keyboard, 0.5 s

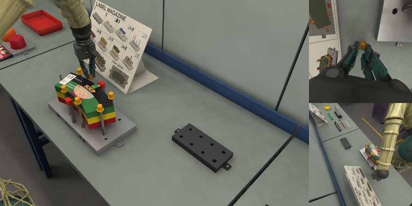R -291 725 1047, 0 100 0, -87 0 -49, 16. Base. Camera 784, 0 65 76, 100 -1 0

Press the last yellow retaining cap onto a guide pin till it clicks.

> a26 r98 s53 x8
